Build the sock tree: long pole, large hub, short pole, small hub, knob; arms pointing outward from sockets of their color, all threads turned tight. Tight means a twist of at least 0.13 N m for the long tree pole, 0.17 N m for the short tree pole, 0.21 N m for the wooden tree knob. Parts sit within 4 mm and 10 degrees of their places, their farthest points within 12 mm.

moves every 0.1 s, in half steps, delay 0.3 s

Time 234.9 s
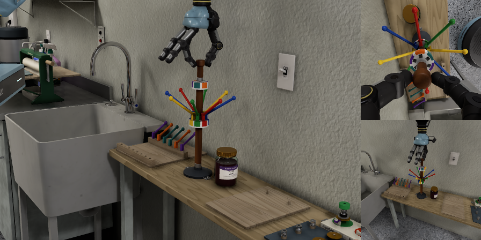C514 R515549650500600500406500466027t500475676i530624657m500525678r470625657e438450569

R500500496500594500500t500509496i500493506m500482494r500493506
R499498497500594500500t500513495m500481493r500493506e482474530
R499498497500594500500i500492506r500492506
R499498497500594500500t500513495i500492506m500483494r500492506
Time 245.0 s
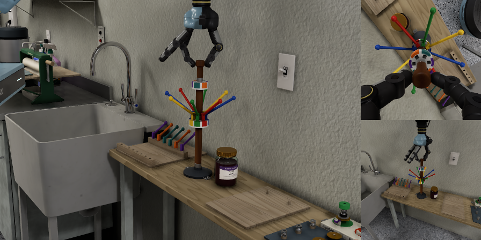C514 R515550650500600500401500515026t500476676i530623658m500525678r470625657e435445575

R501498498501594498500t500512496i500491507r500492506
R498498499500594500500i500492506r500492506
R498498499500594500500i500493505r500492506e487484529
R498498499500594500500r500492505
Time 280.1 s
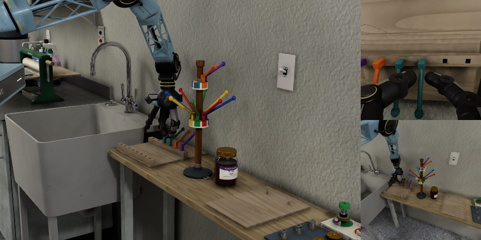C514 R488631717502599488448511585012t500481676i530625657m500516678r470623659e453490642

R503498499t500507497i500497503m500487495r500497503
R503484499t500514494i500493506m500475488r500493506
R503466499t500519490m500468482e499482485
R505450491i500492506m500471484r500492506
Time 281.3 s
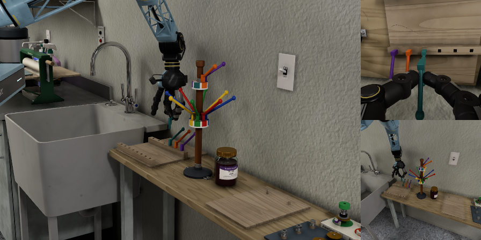C514 R494608709503599488448512585002t500486675i530608669m500511677r470608669e451474632

R532410448502470494500
R532410444502446490500
R533412442504432489500r500500499e474446409
R533416442504448491500e477456412
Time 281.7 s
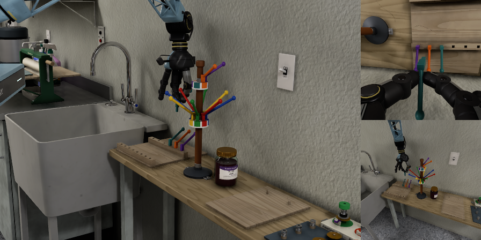C514 R500589698504599488445512582002t500486675i530600675m500511677r470599675e448463619

R536416439501474496500
R538418439r500497501
R540424438500498500500
R542436433
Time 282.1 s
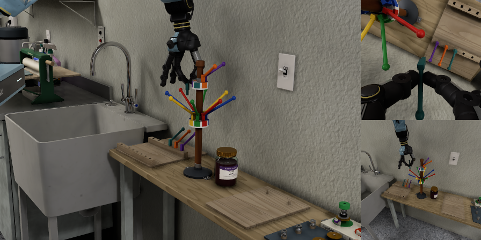C514 R508570686515599495418515555002t500486675i530598675m500511677r470598675e442451602

R542452433
R536478445
R526500459
R513508477
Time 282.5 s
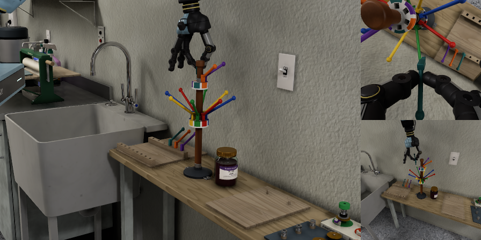C514 R516553673516599496415515551002t500486675i530598675m500511677r470595676e437445591

hold
hold
hold
hold
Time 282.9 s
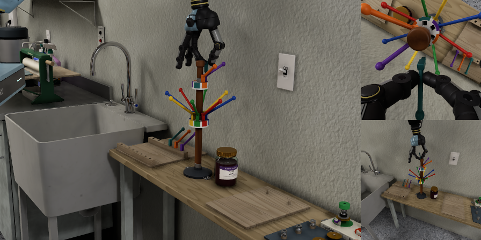C514 R522551663515599496415515551002t500486675i530598675m500511677r470595676e436445586

R494500487500502500500
R486500475502504501500
R483500470503506499500e485488471
R487502472503506499500e486490474
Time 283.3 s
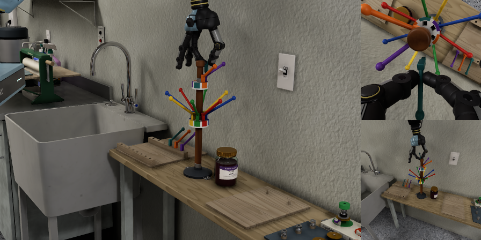C514 R522551663516599496415515551002t500486675i530598675m500511677r470595676e436445586

R492506482
R495506492
R497508497
R499512497
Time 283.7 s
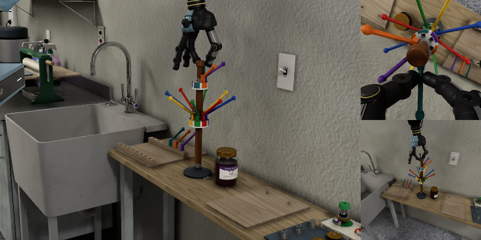C514 R519552658516599497417515554002t500486675i530598675m500511677r470595676e433442582

R499514497
R499512497
R499508497
hold
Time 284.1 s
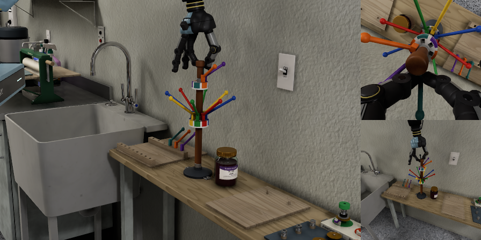C514 R518554657516599497418515555002t500486675i530598675m500511677r470595676e433442581

hold
R500512496504500500500t500524488m500463478
R498520495508498496500t500525487m500461476
R498518495508498495500
R498514495508500496500
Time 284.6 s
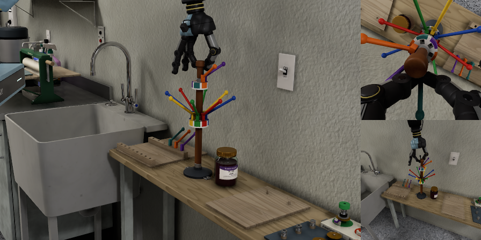C514 R518555657516599497418515555002t500486675i530598675m500511677r470595676e434443581

R499510497505500498500
hold
hold
hold
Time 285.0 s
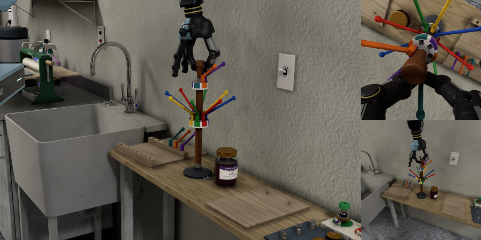C514 R518557656519598502418515555001t500487675i530598675m500511677r470595676e433442578

R500508496503500499500
R498512493506500496500
R498512495
R499512497
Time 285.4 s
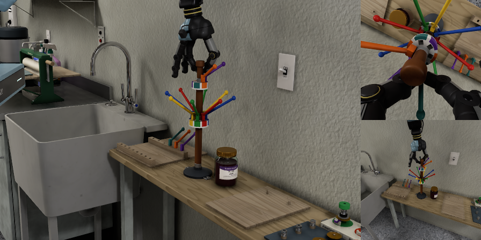C514 R518558656520598503418515555001t500487675i530598675m500511677r470595676e432442578

hold
R500512496
hold
hold
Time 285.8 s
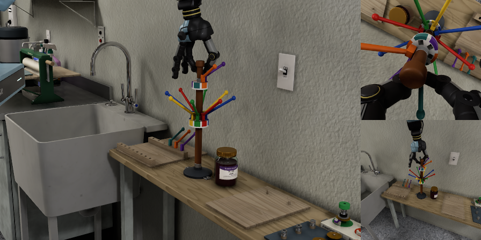C514 R518558656522597506418515555001t500487674i530598675m500511677r470595676e431441576

R499510497497500503500t500513494m500479490
R501508498492500505500t500499500m500499500
R500508500491500507500m500501500
R501508498492502505500
R501506498492502504500t500500499
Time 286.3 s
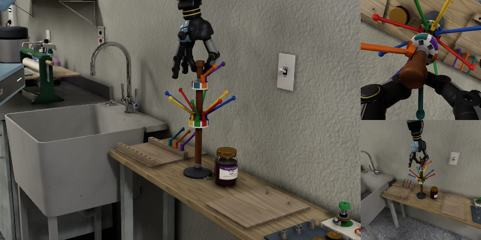C514 R518558656521598505418515555001t500487674i530598675m500511677r470595676e432442577

R499500502494500504500t500499500m500500499
R499484504t500498500m500501500
R498468506t500498500
R493458514m500501500
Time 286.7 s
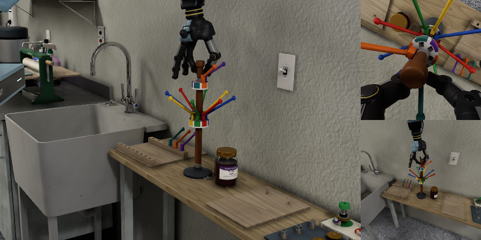C514 R518559656517598499418515555005t500485674i530598675m500513678r470595676e434443580

R486462525499502502500i500505497m500502500r500505497
R477478538t500499501i500514491r500516491
R465498549500504504500t500499501i500516490r500517491
R457526559500506506500t500499501i500516489r500521487e513510528
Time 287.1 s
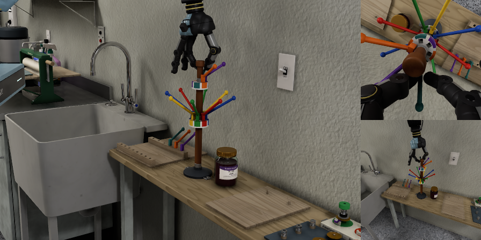C514 R517553658516599498417515554008t500483674i530598675m500514678r470595676e433442582

R455550564502508507500t500499501i500514490r500515489
R460570562503508510500i500510492m500501500r500511491
R466578558503508510500i500507494r500507495
R473584554503510510500r500504497
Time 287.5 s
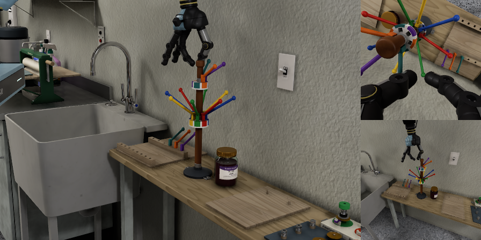C514 R510552668513599497419512557011t500482675i530613666m500516678r470612667e433441587

R480586552503510510500
R484590549503510510500
R485592546505510510500e544564531
R488592544505510508500e543568529
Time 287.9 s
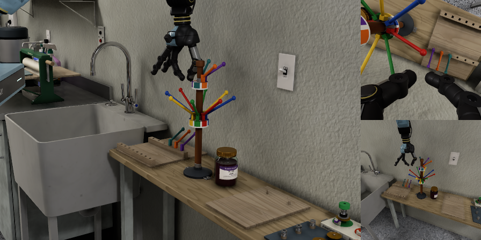C514 R503569681506600498422506563013t500481676i530624658m500517678r470624657e441449596

R488592543505510508500
R488592543505510508500
R488594543505510508500
R489594541504508508500
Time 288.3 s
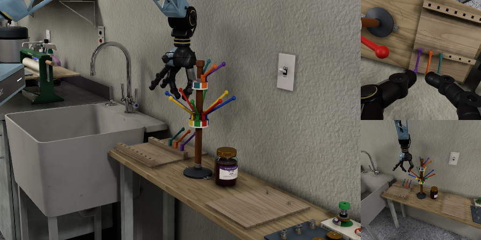C514 R499588691498600500427499569013t500481676i530624657m500517678r470625657e450463604

R489592541504508506500
R488580538504506506500
R487566529503506503500e518554522
R490546520504504501500e512538513
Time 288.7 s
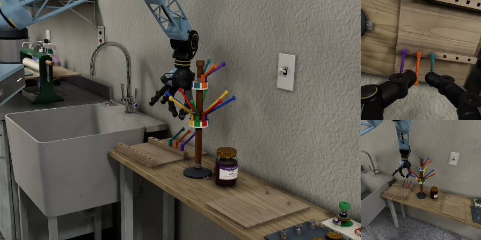C514 R497609700492600503433492574013t500481676i530624657m500517678r470625657e457478612

R493526512
R496510505
hold
R500500500500500500500
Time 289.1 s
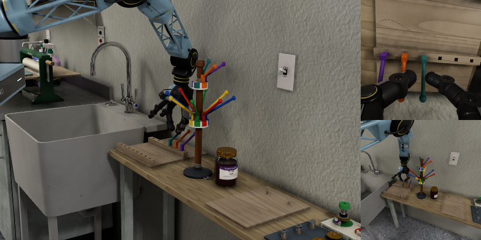C514 R495623707488599506436488576013t500481676i530624657m500517678r470625657e461489618

hold
hold
R499510502500498500500
R496524505
R496532505
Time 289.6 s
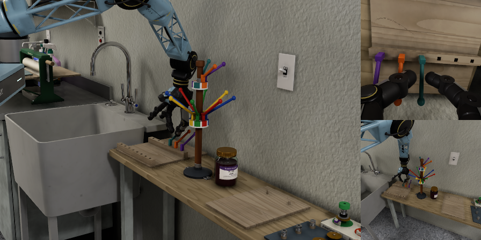C514 R494625708488599506436488576013t500481676i530624657m500517678r470625657e461490619

R499528504
R500516500
R500506500
Rt500499500
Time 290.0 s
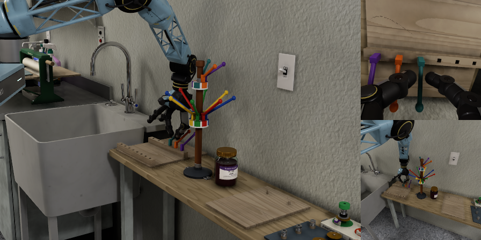C514 R494629709488599506436488576013t500481676i530624657m500517678r470625657e461493620

hold
Rt500501500m500499500
R501502498t500504500m500496500
R499502497
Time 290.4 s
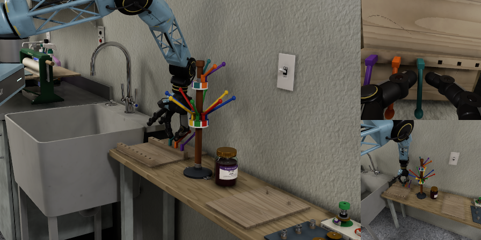C514 R494631709488599506436488576012t500482676i530624657m500517678r470624657e462494621

R499502497t500504500m500496500
Rt500499500m500501500
Rt500508496i500497502m500486494r500498502
Rt500517492i500493506m500472486r500494505
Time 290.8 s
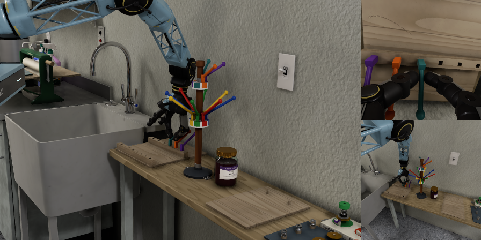C514 R493632709488599506436488576006t500485675i530624657m500514678r470624657e462494621

Rt500524487i500493506m500463478r500493506
Ri500492506m500465480r500492506
Rt500523488i500492506r500492506
Ri500492506r500492506
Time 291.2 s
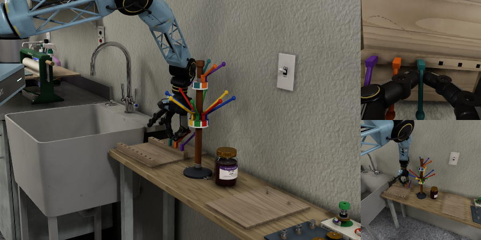C514 R493632709488599506436488576002t500486675i530620660m500512677r470621660e462494621

Ri500492505r500492505
Ri500492505r500492505
Ri500509494r500509493
Ri500514490r500514490
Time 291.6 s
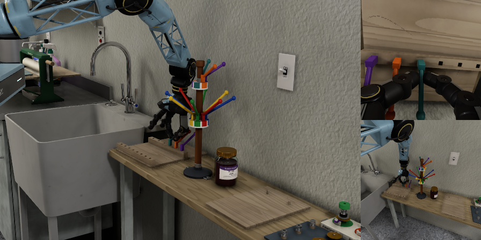C514 R493632709488599506436488576001t500487674i530611667m500512677r470612667e462495621

Ri500514490r500514489
Ri500510491r500510491
Ri500507494
Ri500504496
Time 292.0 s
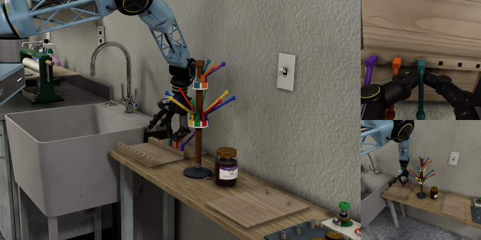C514 R493632709488599506436488576001t500487674i530618663m500512677r470618662e462495621

Ri500505495
hold
hold
hold
R500482500
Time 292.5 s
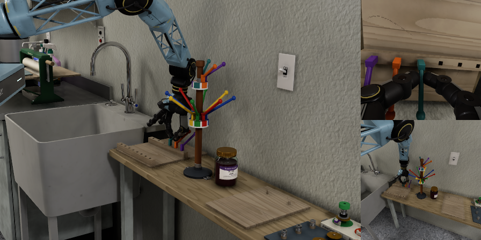C514 R493632709488599506436488576001t500487674i530624658m500512677r470626655e462495621

R501462498
R502444494
R500434489500502500500
R496416482500512500500e484438464
R492402471500526500500
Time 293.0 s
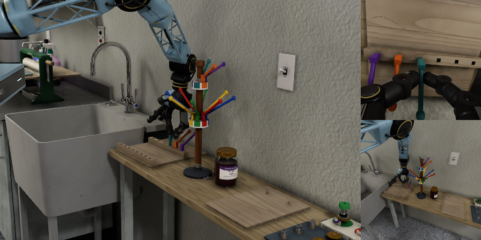C514 R494626709489599506436488576001t500487674i530624658m500512677r470626655e461492620

R487400461502542501500
R482402457503554499500
R481406454501562498500
R480408452500566500500
